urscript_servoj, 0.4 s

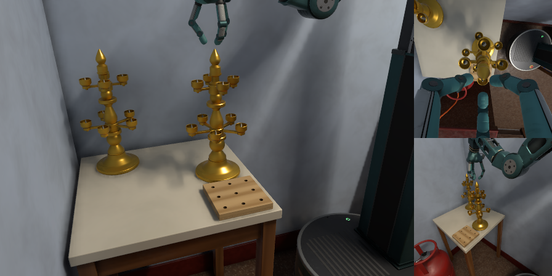R joints 4 40 90 -13 -93 -164, 611 -61 1139, 0 0 -100, -91 42 0, 31, tips 0 -28 151, 19 11 150, -19 11 150. Torso joints 828. Base. Camera 893 815 1252, -25 -88 -41, -96 29 -3
servoj([0.0665, 0.7052, 1.5780, -0.2324, -1.6208, -2.8657])
rq_move(202)
set_thumb([0.000, -0.028, 0.151])
set_index([0.019, 0.011, 0.150])
set_middle([-0.019, 0.011, 0.150])
set_torso([0.828])
set_base([0.000, 0.000, 0.0000])

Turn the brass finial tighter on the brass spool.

servoj([0.0675, 0.6905, 1.5682, -0.2316, -1.5968, -2.8608])
rq_move(177)
set_thumb([0.000, -0.031, 0.152])
set_index([0.027, 0.016, 0.153])
set_middle([-0.027, 0.016, 0.153])
